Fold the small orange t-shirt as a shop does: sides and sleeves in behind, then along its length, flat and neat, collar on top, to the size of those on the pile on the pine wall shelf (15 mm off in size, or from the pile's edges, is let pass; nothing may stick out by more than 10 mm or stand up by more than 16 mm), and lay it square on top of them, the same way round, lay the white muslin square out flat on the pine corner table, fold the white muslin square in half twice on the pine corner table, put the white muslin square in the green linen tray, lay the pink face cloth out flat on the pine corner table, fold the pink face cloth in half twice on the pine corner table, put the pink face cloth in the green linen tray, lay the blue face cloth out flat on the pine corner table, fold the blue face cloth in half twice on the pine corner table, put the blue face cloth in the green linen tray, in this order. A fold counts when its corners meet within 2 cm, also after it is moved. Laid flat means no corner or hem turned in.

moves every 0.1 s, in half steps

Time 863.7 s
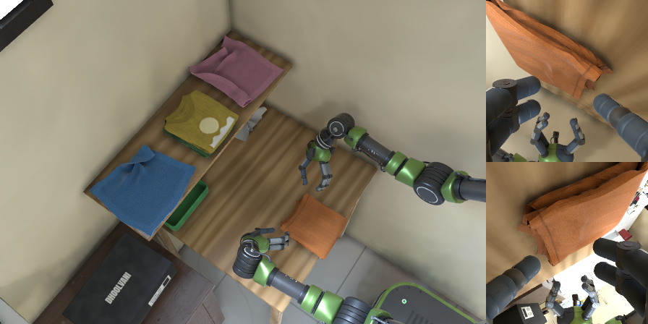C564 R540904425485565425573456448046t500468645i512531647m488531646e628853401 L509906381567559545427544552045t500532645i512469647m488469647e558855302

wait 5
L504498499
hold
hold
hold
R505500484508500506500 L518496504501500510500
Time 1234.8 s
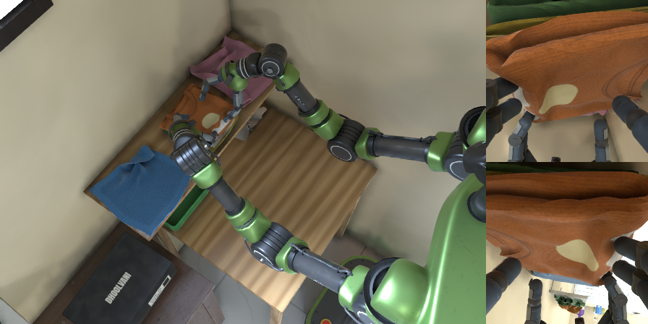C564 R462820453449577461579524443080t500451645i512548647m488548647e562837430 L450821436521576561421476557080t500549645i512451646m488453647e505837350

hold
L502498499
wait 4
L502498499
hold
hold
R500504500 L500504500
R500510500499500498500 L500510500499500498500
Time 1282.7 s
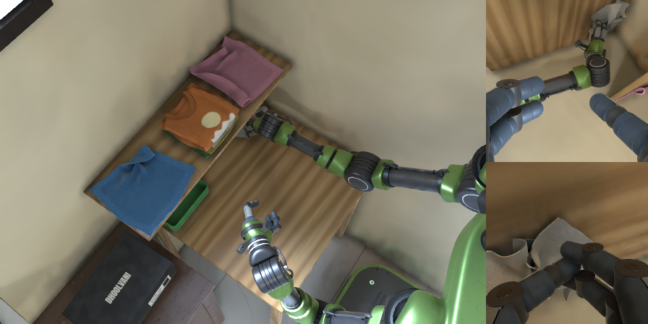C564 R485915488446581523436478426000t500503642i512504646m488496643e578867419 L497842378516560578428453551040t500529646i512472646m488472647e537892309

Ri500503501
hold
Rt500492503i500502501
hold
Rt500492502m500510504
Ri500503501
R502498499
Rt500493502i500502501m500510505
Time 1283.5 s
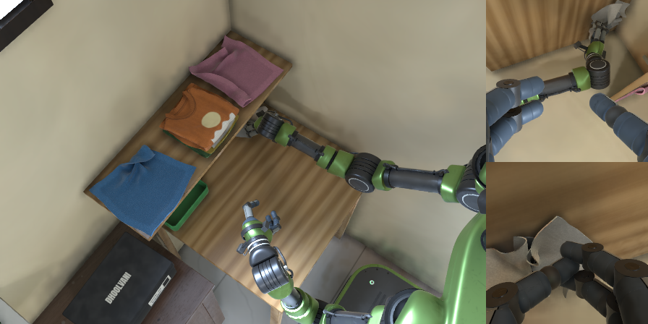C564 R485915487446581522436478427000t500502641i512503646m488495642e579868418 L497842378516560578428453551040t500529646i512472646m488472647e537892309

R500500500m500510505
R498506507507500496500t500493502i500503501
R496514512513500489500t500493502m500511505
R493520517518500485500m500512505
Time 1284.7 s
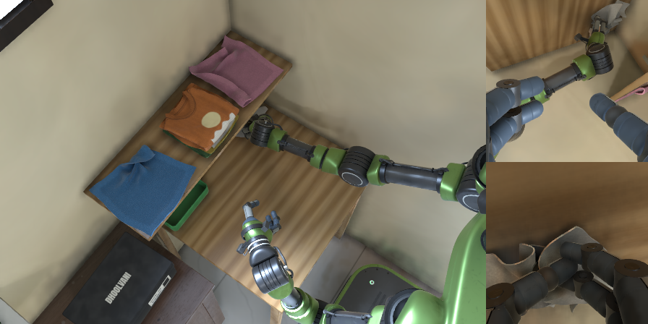C564 R483922491454583532434493425000t500500640i512502645m488493641e572859419 L497842378516560578428453551040t500529646i512472646m488472647e537892309

R517504469
R525502456t500508497i500496498m500500501
R529502448t500518490i500487492m500492496
R530502445t500523485i500482489m500486492
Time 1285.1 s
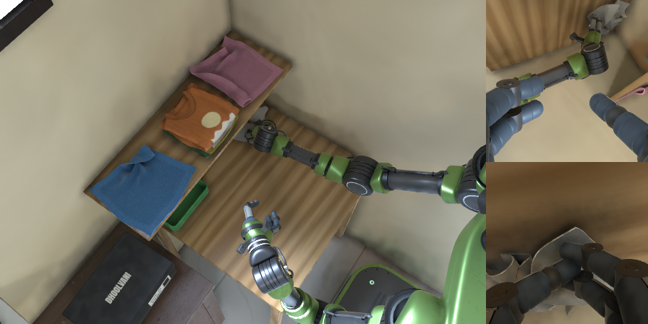C564 R486922485454583533434493425000t500504639i512502644m488493642e577867415 L497842378516560578428453551040t500529646i512472646m488472647e537892309

R528502446t500521486i500481489
R528500446t500520487
R526500447m500486492
R526500447t500520487i500482490
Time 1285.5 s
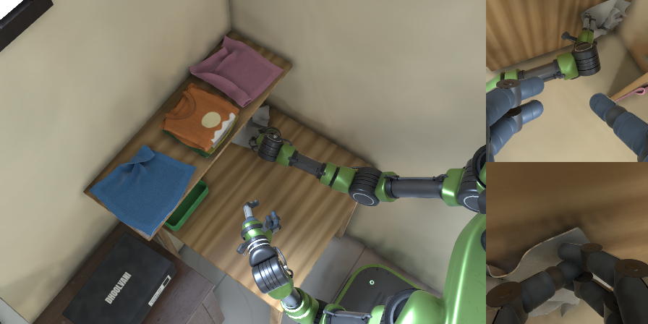C564 R490922477454583533434493425000t500506639i512501644m488493642e582876410 L497842378516560578428453551040t500529646i512472646m488472647e537892309

R527500444i500481490m500485491
R532500438
R536500431500498500500
R537500422502498499500t500520486m500484490
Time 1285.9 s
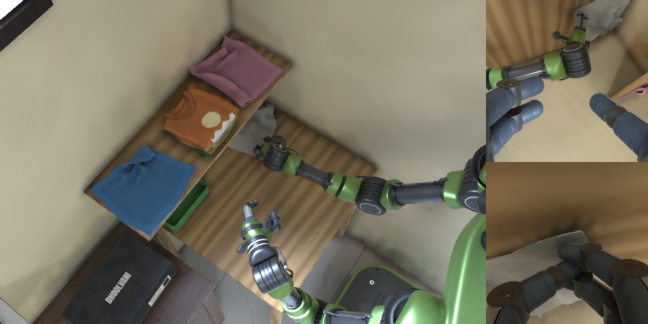C564 R494922467454582533435493424000t500506640i512501644m488493642e588882404 L497842378516560578428453551040t500529646i512472646m488472647e537892309

R538500419503498501500i500480489
R539500417503498501500
R540500419503498501500
R539500417503496501500
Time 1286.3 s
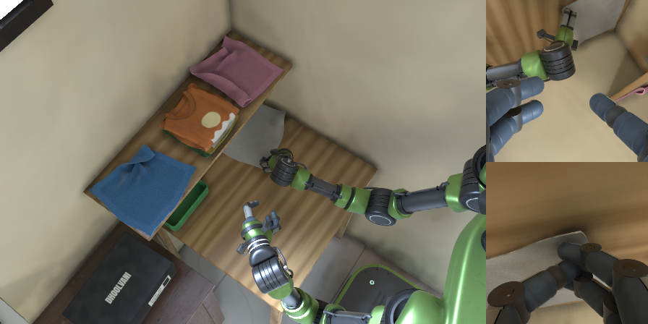C564 R500922455453582533436494424000t500506640i512501644m488493643e595889397 L497842378516560578428453551040t500529646i512472646m488472647e537892309

R540502419
R539500417503498501500
R539500417504498501500
R540500419
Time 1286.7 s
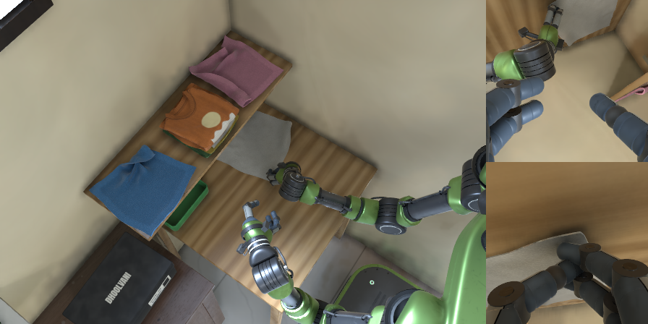C564 R506922442452581534437495423000t500506640i512500644m488493643e603895391 L497842378516560578428453551040t500529646i512472646m488472647e537892309

R538500419503496501500
R538500419t500520486
R538500419503496501500
R537500418
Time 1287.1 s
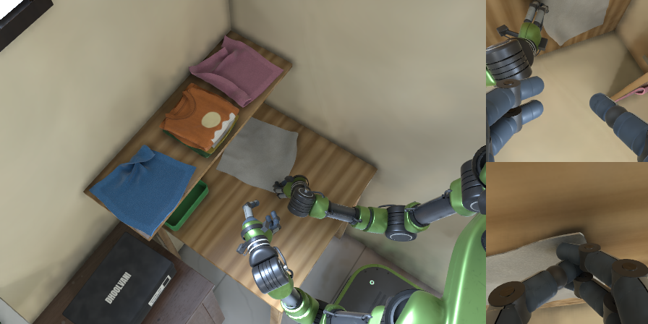C564 R512922429451580535438496421000t500507640i512500644m488493643e610898386 L497842378516560578428453551040t500529646i512472646m488472647e537892309

R539500417503498501500
R539500417503498501500
R538500419503498501500
R538500419503498501500i500484490
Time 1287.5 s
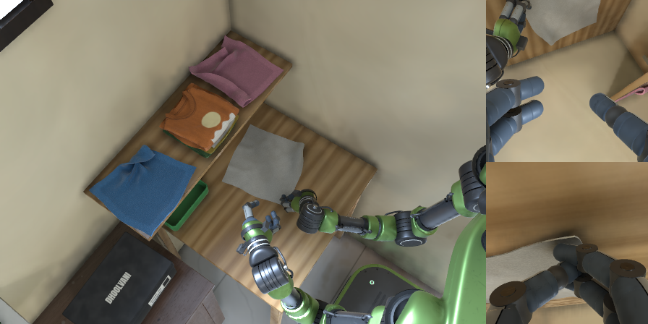C564 R517922416450579535439497421000t500507640i512497643m488493643e617900382 L497842378516560578428453551040t500529646i512472646m488472647e537892309

R537500424503498501500
R527500444502498499500
R516500467
hold
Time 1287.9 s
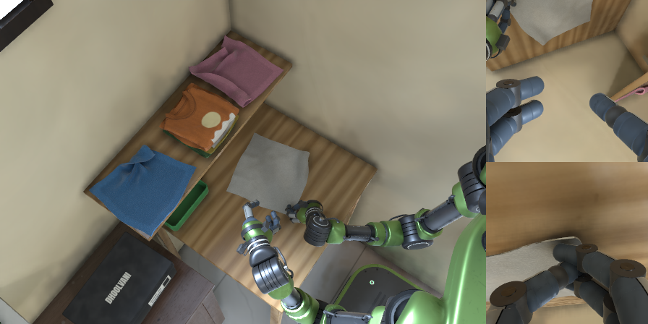C564 R521922408450579536440498420000t500508640i512497643m488493643e622902380 L497842378516560578428453551040t500529646i512472646m488472647e537892309

hold
hold
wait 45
R496498482500490500500
R490498465501482502500
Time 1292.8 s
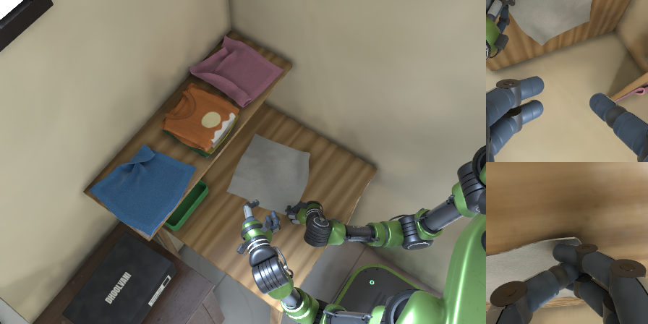C564 R521922407450579535441498420000t500508640i512497643m488493642e622902379 L497842378516560578428453551040t500529646i512472646m488472647e537892309

R483498451503476501500
R481500445503474501500
R481500443503472501500
R481500445500472500500
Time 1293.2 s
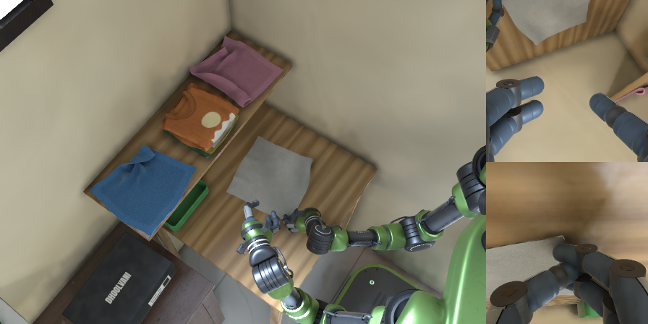C564 R518922398444578528454499411000t500508640i512497643m488493642e623902378 L497842378516560578428453551040t500529646i512472646m488472647e537892309

R481498443501470502500
R481500443500470500500
R481500443503470501500
R481498443503472501500
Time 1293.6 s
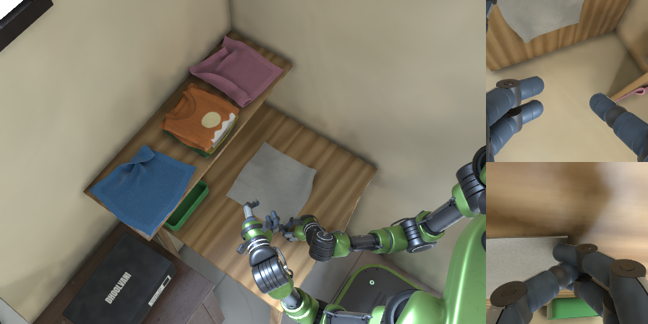C564 R514923389441578520468499405000t500508640i512497643m488493642e623902377 L497842378516560578428453551040t500529646i512472646m488472647e537892309

R481498443503472501500
R481498445501474502500
R486500460500480500500
hold
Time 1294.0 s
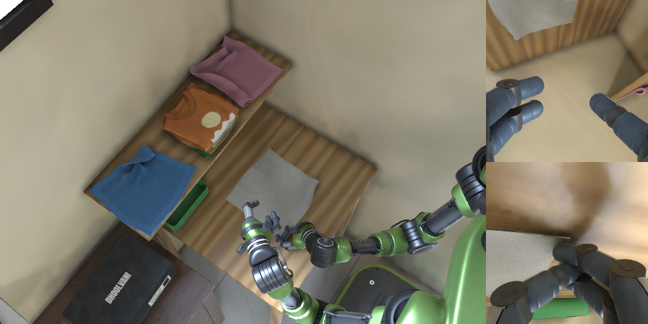C564 R511923381438578512481500402000t500508640i512497643m488493642e623902376 L497842378516560578428453551040t500529646i512472646m488472647e537892309

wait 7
R501500502
hold
hold
hold
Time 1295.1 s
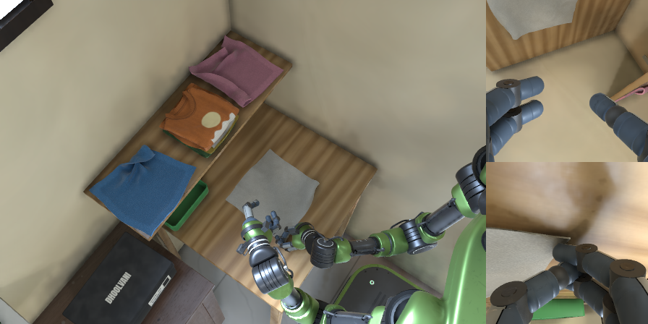C564 R511923380438578511482500402000t500508640i512497643m488493642e623902376 L497842378516560578428453551040t500529646i512472646m488472647e537892309

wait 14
R503494501 L502494499
R503484501e500486500 L502484499e500486500
R503470501e500470500 L502470499e500470500
R502454499e500454500 L504454501e500454500
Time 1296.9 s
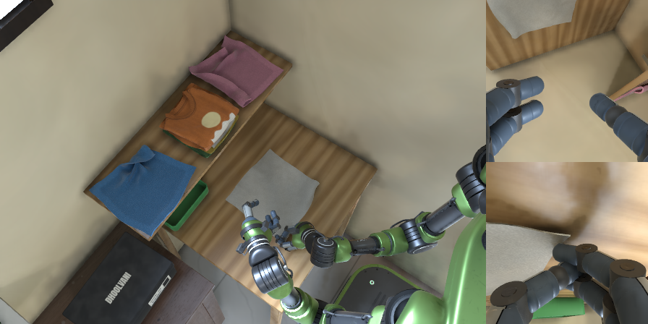C564 R511921381438578511482500402000t500508640i512497643m488493642e623900376 L496840378516560578428453551040t500529646i512472646m488472647e537891309

R502440499e500446500 L504440501e497444503
R502430499e497442499 L504430501e491438505
R502432499t500487506i500508504m500511504e497442499 L504432501e493438504
R502436499e498442501 L503436501e496440501
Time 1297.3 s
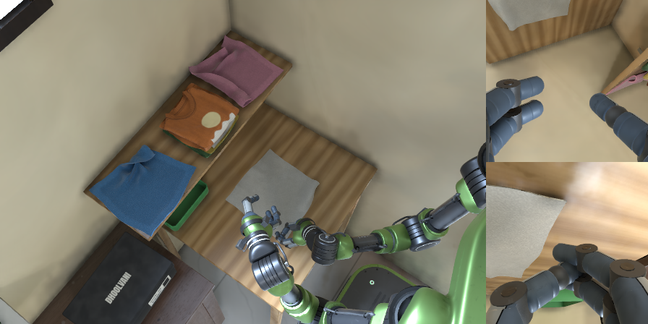C564 R511911381438578511482500402000t500507640i512498643m488494643e623892376 L497830378516560578428453551040t500529646i512472646m488472647e536882310

R502440499t500487505m500510504e500442500 L503440501e498442501
R502440499i500508504e500442500 L502440499e498442501
R503444501m500509504e500442500 L504442499e502444499
R503440501e500442500 L504440499e500442500
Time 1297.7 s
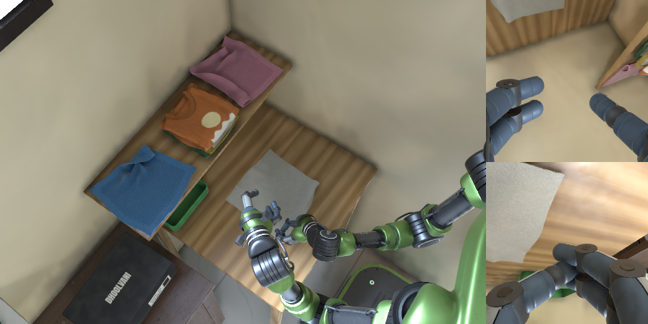C564 R511902380438578511482500402000t500504641i512497643m488495643e623883376 L497821378516560578428453551040t500529646i512472646m488472647e536872310

R503442501t500489503e500442500 L504440501e500442500
R502442499i500509505e500442500 L503440501e500442500
R502444499e500442500 L503442501e502442499
R502440499t500491503i500510505m500510505e500442500 L503442501e500442500
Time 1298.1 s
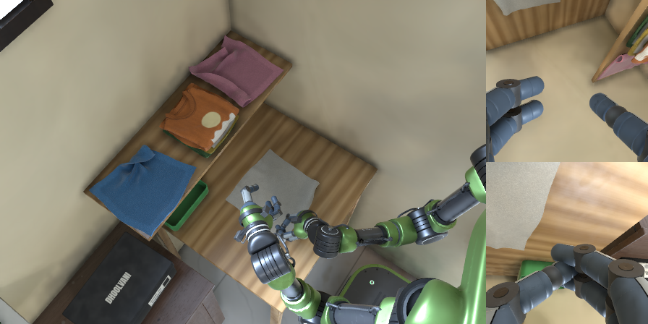C564 R511893381438578511482500402000t500503640i512496642m488494642e623874376 L497812378516560578428453551040t500529646i512472646m488472647e536863310

R502442499i500510505e500442500 L504444499e502444499
R503442501e500442500 L504442499e500442500
R503446501i500511505e503442501 L504446499e504444499
R503454501t500491502e504444501 L504454501e511448496
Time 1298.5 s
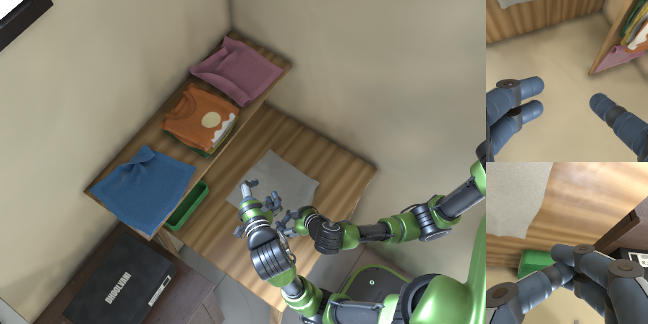C564 R511885380438578511482500402000t500503640i512495642m488494642e623865376 L497804378516560578428453551040t500529646i512472646m488472647e536855310

R504468501e504458501 L503468501e509464497
hold
Ri500512506m500512506
R502496499
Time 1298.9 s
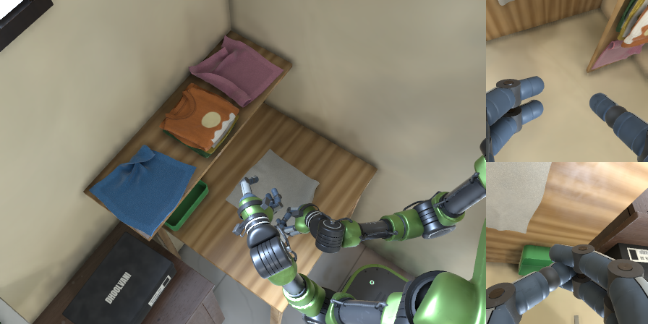C564 R511880381438578511482500402000t500501639i512494642m488492642e623860376 L497800378516560578428453551040t500529646i512472646m488472647e537850309

Rt500491502
Rm500513506
hold
hold
R494500506490508508500t500490503i500515507m500515507
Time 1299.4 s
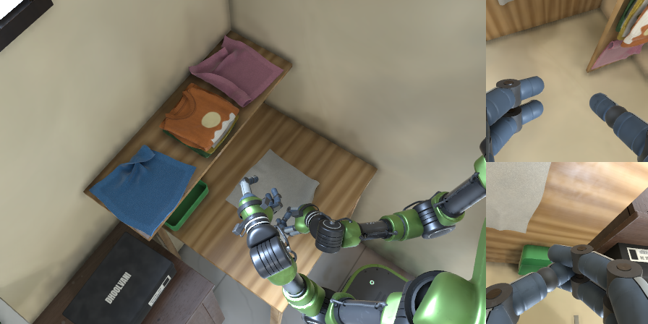C564 R511880380438578511482500402000t500500638i512493641m488491641e623859376 L496799378516560578428453551040t500529646i512472646m488472647e537850309

R486502513482516515500t500482504i500522508m500523508
R479504520473524520500t500473504i500525507m500530508
R477506520470526523500t500469504i500529507m500529508
R478504522470528523500i500524504m500530509
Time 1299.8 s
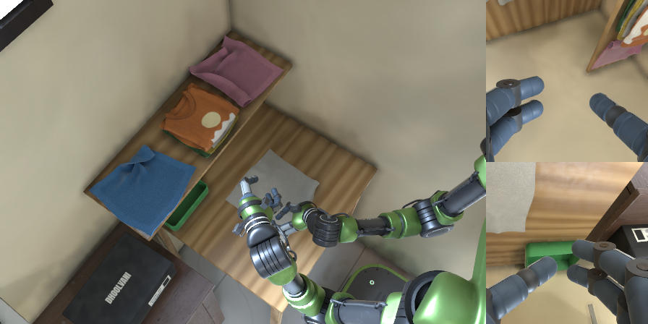C564 R507881383432572509471484406020t500477642i512517648m488512648e623859377 L496799378516560578428453551040t500529646i512472646m488472647e537850309

R479504524469528521500t500487502i500514501m500520503
R480504528469530521500t500498501i500506499m500510500
R482504529469530521500t500502501
R483502531469532521500t500503501i500500499m500501499
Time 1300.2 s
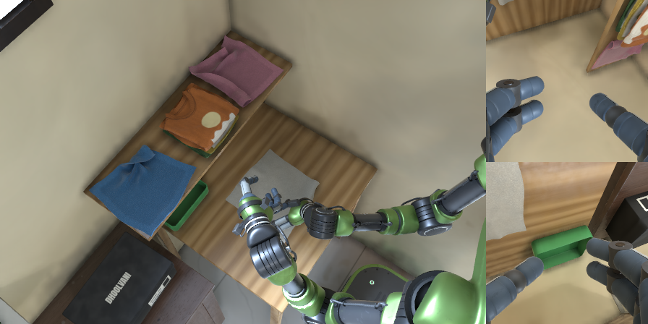C564 R503882387425566509460465415037t500471643i512525648m488525648e622859378 L496799378516560578428453551040t500529646i512472646m488472647e537850309

R485502530471532520500t500503502i500499500
R486502532470532519500i500499500m500499499
R488504534470532519500t500502501
R489504535470532519500i500499499
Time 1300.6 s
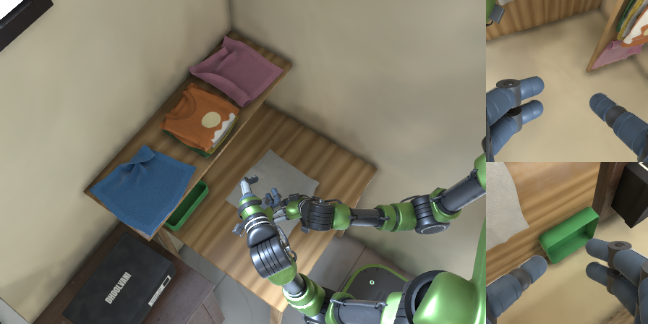C564 R501883392420559512451448430033t500474645i512525648m488524647e621859379 L496799378516560578428453551040t500529646i512472646m488472647e537850309

R491504537472534518500
R492504539472534518500
R495504540472534516500t500501501
R495504542472534516500i500499500m500499499
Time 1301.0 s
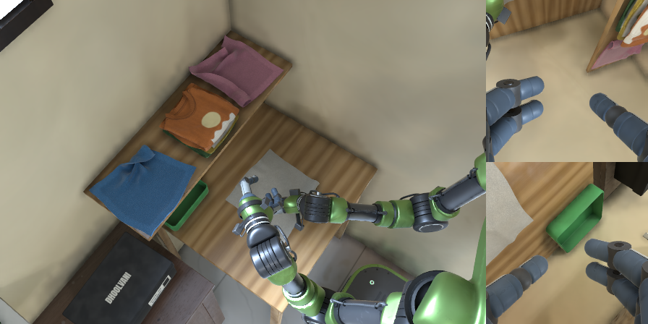C564 R499883399418554518445434449032t500475645i512524647m488524647e620859380 L496799378516560578428453551040t500529646i512472646m488472647e537850309

R497504541472536516500t500501501
R499506540472536516500
R502506542474536515500
R504508543473536513500
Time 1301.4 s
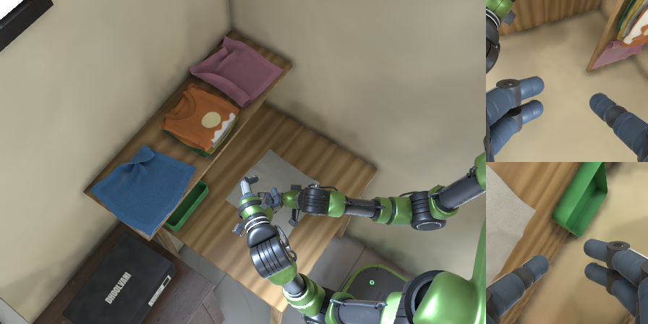C564 R498884405418550526443423471030t500475646i512523647m488523646e619859382 L496799378516560578428453551040t500529646i512472646m488472647e537850309

R504508543473536513500
R506510542473538513500
R508510542473538513500
R510510541472538512500
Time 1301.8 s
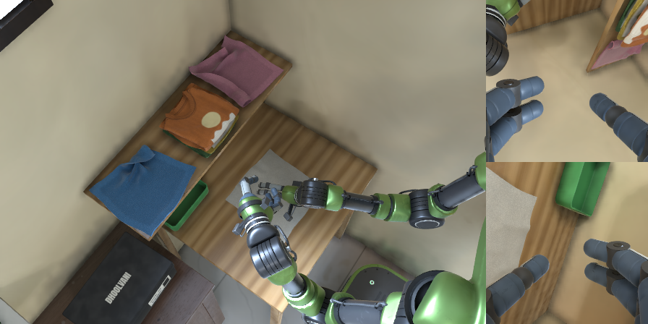C564 R499886412421549536446416495030t500475646i512523647m488523646e619858383 L496799378516560578428453551040t500529646i512472646m488472647e537850309

R510510541472538512500
R512510540474538511500
R514512542474538511500
R515514539474538511500
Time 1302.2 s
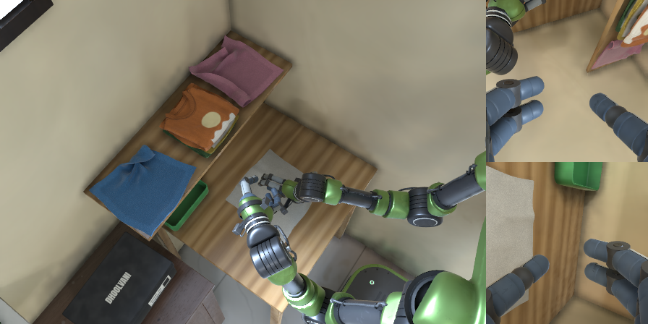C564 R500888418425550543451414515030t500475646i512523647m488523646e618858385 L496799378516560578428453551040t500529646i512472646m488472647e537850309

R515514539473538509500
R517514538473538509500
R519514536475536508500 L504498499
R515512526481526506500
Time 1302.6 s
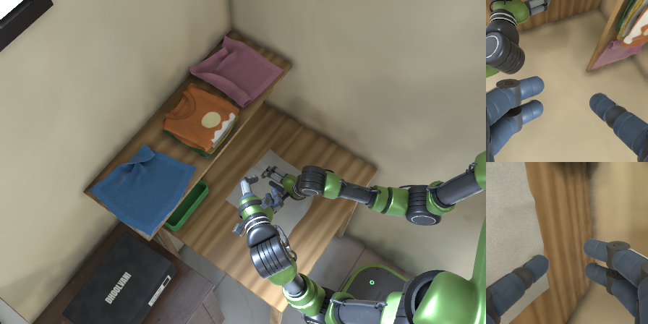C564 R503891425433554551462416538030t500475646i512523647m488523646e618858386 L496799378516560578428453551040t500529646i512472646m488472647e537850309

hold
hold
hold
hold
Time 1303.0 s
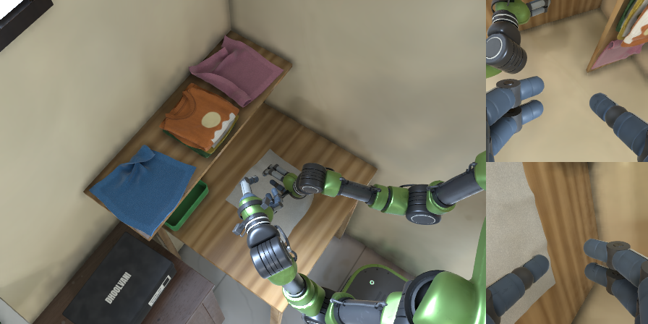C564 R504891426435555552464417543030t500475646i512523647m488523646e618858387 L497799378516560578428453551040t500529646i512472646m488472647e537850309

R508504510492512503500
R513510521484524503500
R520514527477534506500
R523516530475538506500
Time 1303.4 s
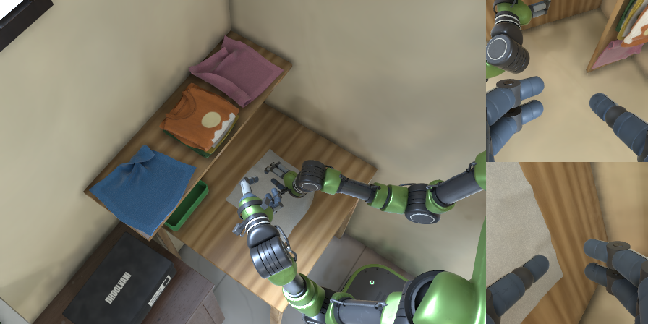C564 R506893429440558555472420553030t500475646i512523647m488523646e617858387 L497799378516560578428453551040t500529646i512472646m488472647e537850309

R525518530472538505500
R525518530472538505500
R526518527472540505500
R525520525474540505500
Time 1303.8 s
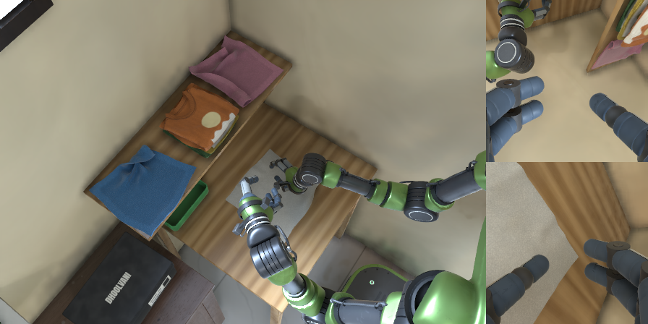C564 R509896433449564557485428567030t500475646i512523647m488523646e617858389 L497799378516560578428453551040t500529646i512472646m488472647e537850309

R527520523474540505500
R527518523473538503500
R528518520472538503500
R527518518472538503500
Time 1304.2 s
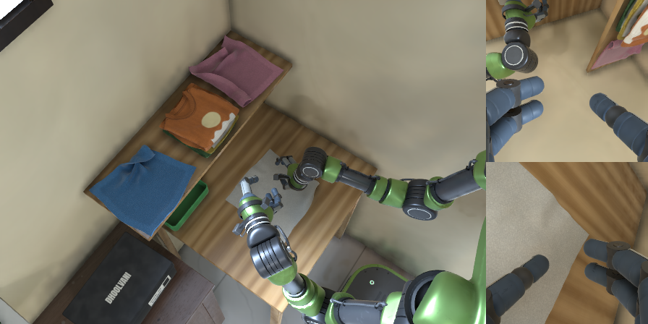C564 R514900437461573557504440580030t500475646i512523647m488523646e617857390 L497799378516560578428453551040t500529646i512472646m488472647e537850309

R529518516472538503500
R528518514473538501500
R527518512473538501500
R527516510473538501500
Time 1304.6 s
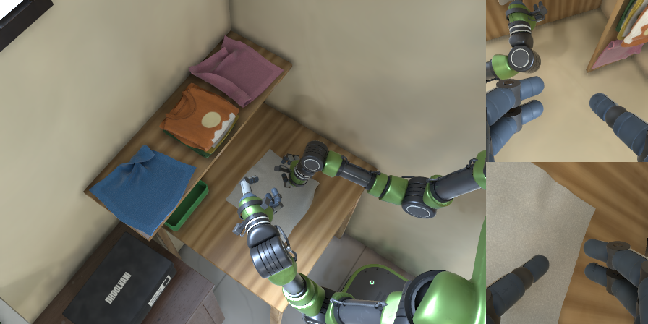C564 R518903439472581552522452585030t500475646i512523647m488523646e617857392 L497799378516560578428453551040t500529646i512472646m488472647e537850309

R528516507471538501500
R527516506471538501500
R527516504470538500500
R527514504470538500500
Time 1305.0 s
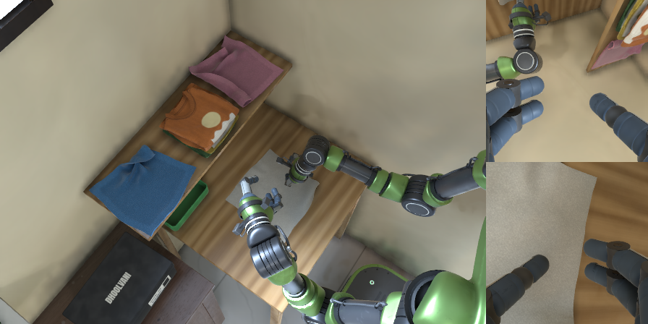C564 R522906440482588544540466585030t500475646i512523647m488523646e617857393 L497799378516560578428453551040t500529646i512472646m488472647e537850309

R526512502470538500500
R525510500470538500500
R523510499470536498500
R522508497470536498500
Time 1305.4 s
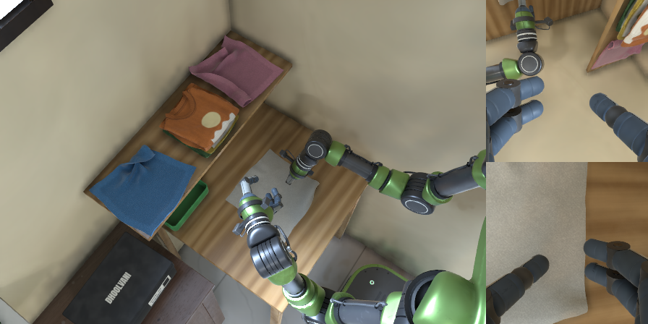C564 R526908440490594531556479580030t500475646i512523647m488523646e617857395 L497799378516560578428453551040t500529646i512472646m488472647e537850309

R521508495470536498500
R521506493470536498500
R521504493470536498500
R518502492468536498500
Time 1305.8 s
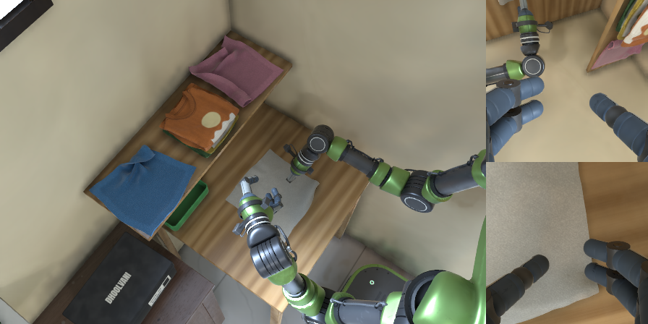C564 R529909439496599516571491570030t500475646i512523647m488523646e617857397 L497799378516560578428453551040t500529646i512472646m488472647e537850309

R518500492467534496500
R516498492470532498500
R513498494478524497500
R507498496
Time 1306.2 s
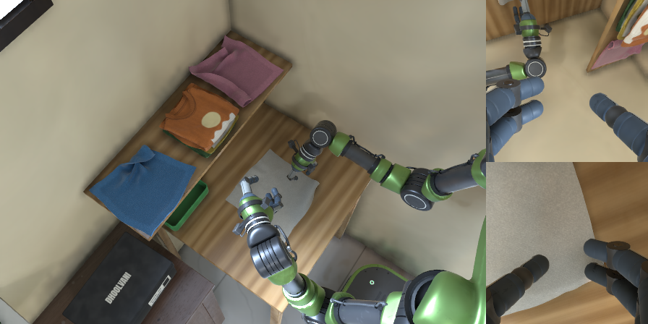C564 R531909437500600502581499558030t500475646i512523647m488523646e618857398 L497799378516560578428453551040t500529646i512472646m488472647e537850309

hold
R501498497498502501500
hold
R502498499
hold
L505498502502502499500
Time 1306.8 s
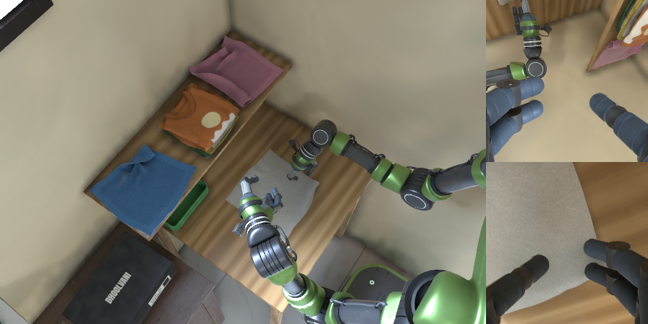C564 R531909437500600500582500557030t500475646i512523647m488523646e618857398 L497799378516560578428453551040t500529646i512472646m488472647e537850309

L510496509503504497500
L519492519508508493500
L529484530515514489500
L539478542522520484500
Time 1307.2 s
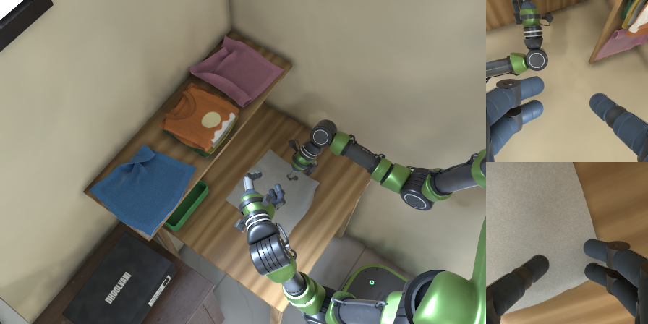C564 R531909437500600500582500557030t500475646i512523647m488523646e618857398 L499798381522556580429453552040t500529646i512472646m488472647e538850310

L551470550526526478500
L562464557533530472500
L571454560538534464500
L578444560544540455500
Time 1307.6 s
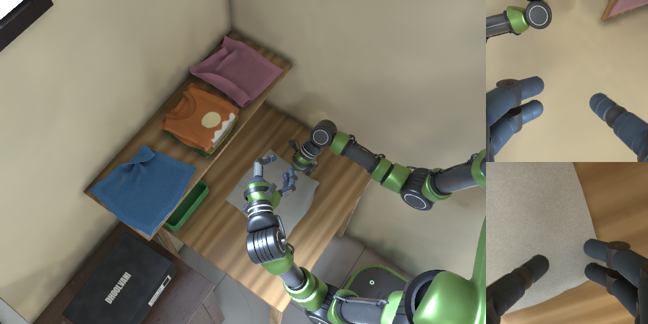C564 R531909437500600500582500557030t500475646i512523647m488523646e618857398 L509792390543536583431455556040t500529646i512472646m488472647e540851311

L582432555549544445500
L579424547551546434500
L570414538552548423500
L553408526553550412500
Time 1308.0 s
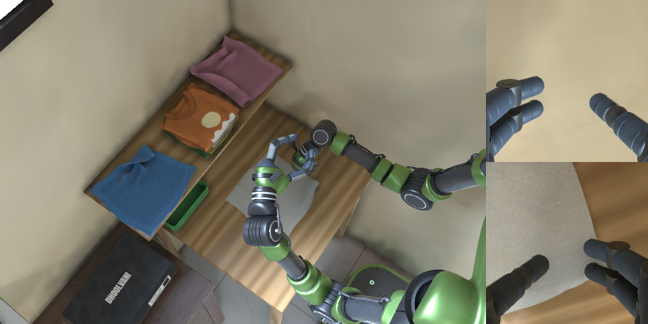C564 R531909437500600500582500557030t500475646i512523647m488523646e618857398 L522779398568495573431463562040t500529646i512472646m488472647e544852314

L531408517553552400500
L501416510551552388500
L470428504550550380500
L446446497549542376500
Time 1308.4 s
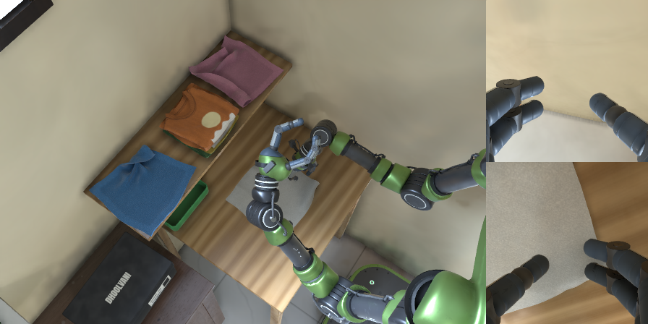C564 R531909437500600500582500557030t500475646i512523647m488523646e618857398 L522764399564437543435485574040t500529646i512472646m488472647e549853316

L435470488546528381500
L429498484539514385500
L425530485527506387500
L425566496514502385500
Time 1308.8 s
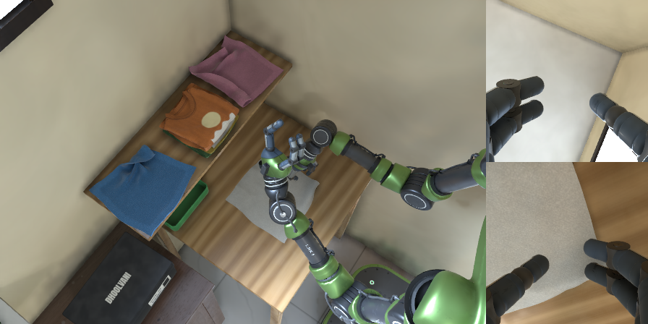C564 R531909437499600500582500557030t500475646i512523647m488523646e618857398 L509763396516404522440509579040t500529646i512472646m488472647e559857314

L428604512501504384500
L438642529487506382500
L453674543478514381500
L470700555474524374500
